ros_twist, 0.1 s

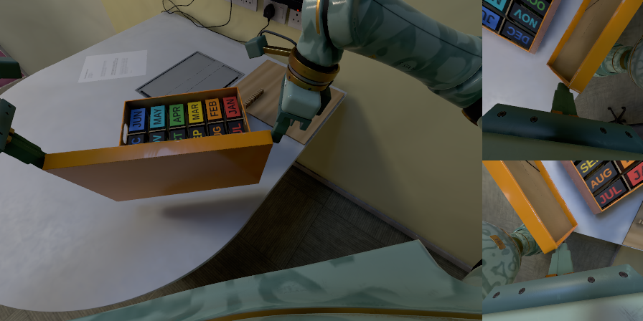R 370 -130 311, -3 24 -97, 92 -38 -12, 0. L 392 280 311, -7 -23 -97, -95 -28 13, 0. Base. Head -11 57. Camera 128 -14 627, 53 -11 -84, -20 -98 0

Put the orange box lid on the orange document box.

right_twist: {linear: {x: 0.054, y: 0.003, z: 0.011}, angular: {x: 0.00, y: 0.00, z: 0.00}}
right_gripper: {position: 0.000}
left_twist: {linear: {x: 0.046, y: -0.004, z: 0.010}, angular: {x: 0.00, y: 0.00, z: 0.00}}
left_gripper: {position: 0.000}
cmd_vel: {linear: {x: 0.000, y: 0.000}, angular: {z: 0.00}}
head: {pan: 0.00, tilt: 0.00}
